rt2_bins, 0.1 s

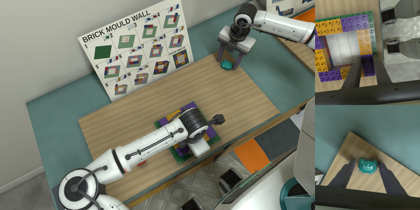R 535 -340 39, 0 0 -100, -95 -31 0, 67. L 330 34 66, 0 -4 -100, -100 8 -1, 30. Base. Camera 205 196 834, 39 -19 -90, -56 -83 -6

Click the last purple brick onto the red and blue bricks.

0 128 128 128 128 128 128 121 128 128 128 128 128 128 255 128 128 128
